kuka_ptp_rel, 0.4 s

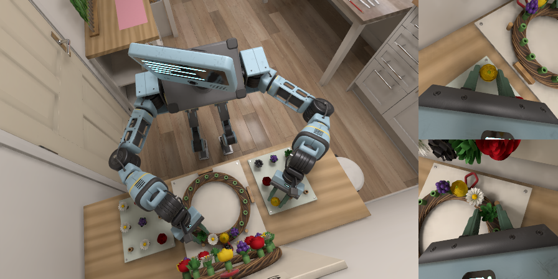R joints 125 29 -72 74 -101 71 8, 728 -132 61, 48 34 -81, 59 -81 0, 35. L joints 117 44 -64 93 -97 69 2, 661 181 48, 45 -45 -77, -70 -71 0, 37. Torso joints 254. Base. Camera 741 -23 910, -43 0 -90, 19 98 -10

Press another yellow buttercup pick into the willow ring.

R: PTP_REL {A1 0.69, A2 -0.04, A3 0.19, A4 0.17, A5 0.14, A6 0.68, A7 0.23}
R: GRIP(47.3)
L: PTP_REL {A1 -0.04, A2 0.13, A3 0.04, A4 0.18, A5 -0.03, A6 -0.07, A7 0.01}
L: GRIP(0.0)
